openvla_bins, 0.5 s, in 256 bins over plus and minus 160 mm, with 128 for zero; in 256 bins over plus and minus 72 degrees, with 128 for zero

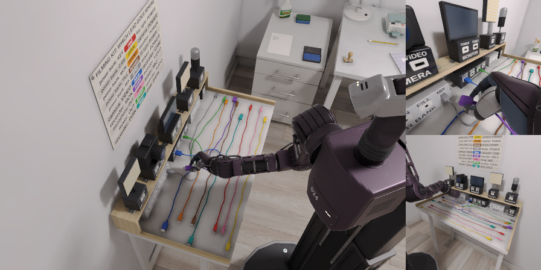R -45 125 1406, -64 51 58, -5 -77 63, 7, tips 13 25 104, 13 52 105, 6 36 57, -8 34 52, -16 31 48. Base. Camera 2048, 0 -62 -78

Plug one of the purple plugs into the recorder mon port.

132 72 200 127 154 160 0 128 128 128 128 128 128 128 128 128 128 128 128 128 128 128 128 128 128
